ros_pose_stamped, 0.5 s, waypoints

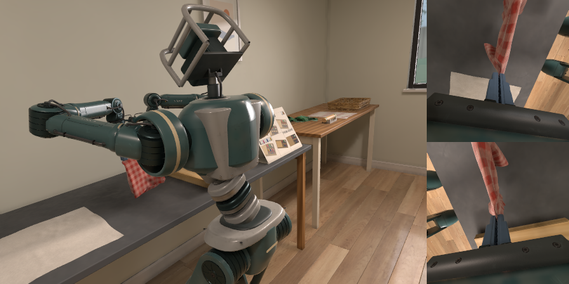R 441 -40 1028, 0 5 -100, 100 0 0, 3. L 441 118 1028, 0 -7 -100, -100 -1 0, 2. Base. Camera -569 630 1336, 68 -69 -25, -73 -68 -8
right_pose: {position: {x: 0.4406, y: -0.0396, z: 1.0283}, orientation: {x: -0.706, y: -0.708, z: -0.020, w: 0.018}}
right_gripper: {position: 0.0025}
left_pose: {position: {x: 0.4408, y: 0.1183, z: 1.0284}, orientation: {x: 0.710, y: -0.704, z: 0.024, w: 0.023}}
left_gripper: {position: 0.0016}
base: {forward: 0.0000, left: 0.0000, turn_left: 0.000}

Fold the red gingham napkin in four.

right_pose: {position: {x: 0.4726, y: -0.0370, z: 1.0283}, orientation: {x: -0.706, y: -0.708, z: -0.020, w: 0.018}}
right_gripper: {position: 0.0018}
left_pose: {position: {x: 0.4727, y: 0.1209, z: 1.0334}, orientation: {x: 0.710, y: -0.704, z: 0.024, w: 0.023}}
left_gripper: {position: 0.0023}
base: {forward: 0.0003, left: 0.0003, turn_left: 0.000}
